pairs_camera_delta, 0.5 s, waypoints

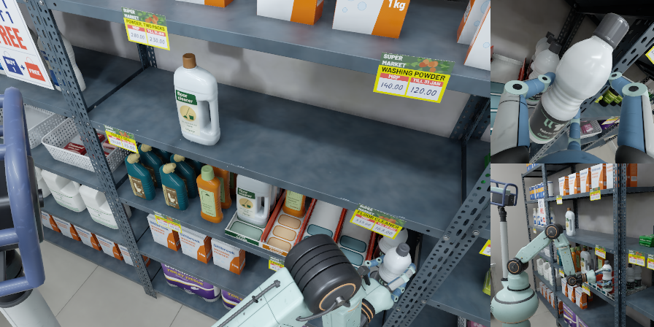R 413 288 970, 72 -50 49, 69 48 -54, 76, tips 0 -37 148, 39 32 147, -40 31 147. Base. Camera 1071, 0 -72 -69

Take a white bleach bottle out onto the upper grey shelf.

position x=-33 y=-46 z=-105 rotation rx=+0.3 ry=+1.3 rz=+0.9 grip=-15 thumb thumb_x=+0 thumb_y=+28 thumb_z=-10 index index_x=-8 index_y=-16 index_z=-1 middle middle_x=+11 middle_y=-17 middle_z=-2 | base forward=+0 left=+0 turn_left=+0.0
